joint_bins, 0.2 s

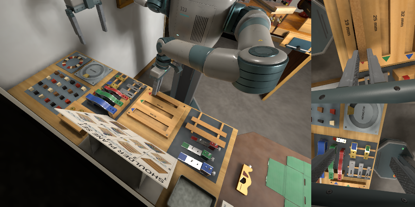R joints 130 67 -108 121 -66 99 -35, 449 -372 288, 0 0 -100, -100 1 0, 128. L joints 99 12 -106 128 -103 73 27, 431 -30 67, 15 -8 -98, 99 0 16, 18. Torso joints 731. Base. Camera 870 210 649, -51 -28 -81, -51 86 3

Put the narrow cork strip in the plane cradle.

128 128 128 128 128 128 128 255 126 125 127 126 125 128 129 0 128 128 128 128
